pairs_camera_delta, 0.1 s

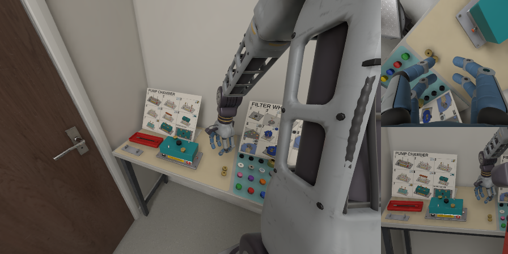R 139 100 605, 0 84 55, -49 -48 73, 32, tips 19 -24 146, 18 23 147, -18 24 147, -18 -23 147. Base. Head -18 33. Camera 541, 0 -84 -54

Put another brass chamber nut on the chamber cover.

position x=+25 y=+9 z=+3 rotation rx=+0.0 ry=-19.7 rz=-12.8 grip=+1 index index_x=+0 index_y=+0 index_z=+0 middle middle_x=+0 middle_y=+0 middle_z=-1 ring ring_x=+0 ring_y=+0 ring_z=+0 | base forward=+0 left=+0 turn_left=+0.0 | head pan=+0.1 tilt=+0.0
